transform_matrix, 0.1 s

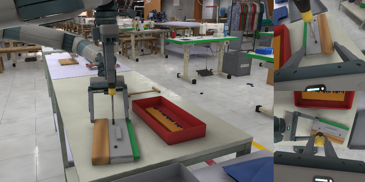R 546 -232 191, 0 0 -100, -5 -100 0, 31. L 545 -199 36, -15 -75 -64, -98 20 0, 111. Base. Camera 384 -969 389, 31 90 -31, 94 -33 -2
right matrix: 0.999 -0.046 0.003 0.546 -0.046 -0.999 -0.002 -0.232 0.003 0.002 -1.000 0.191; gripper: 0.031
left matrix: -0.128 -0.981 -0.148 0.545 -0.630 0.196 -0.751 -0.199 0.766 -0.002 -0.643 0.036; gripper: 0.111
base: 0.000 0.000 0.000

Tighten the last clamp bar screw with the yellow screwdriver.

right matrix: 0.759 -0.651 0.003 0.546 -0.651 -0.759 0.001 -0.230 0.002 -0.002 -1.000 0.189; gripper: 0.000
left matrix: -0.125 -0.981 -0.146 0.545 -0.631 0.193 -0.752 -0.199 0.766 -0.002 -0.643 0.036; gripper: 0.107
